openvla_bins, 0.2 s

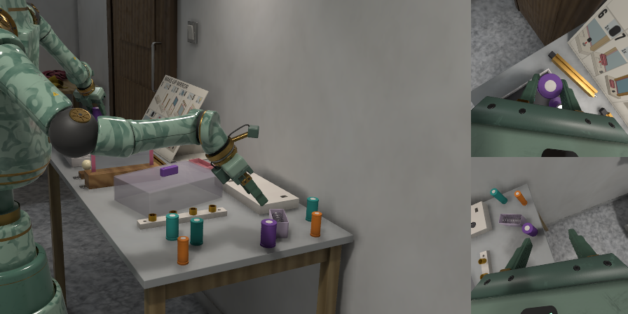R 46 85 1323, 56 71 42, 33 27 -90, 73. L -547 -179 2266, 16 64 75, 95 11 -29, 40. Base. Camera 634, 3 -96 -28

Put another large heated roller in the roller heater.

128 128 128 128 128 128 170 128 136 130 128 128 128 79 128 128 128
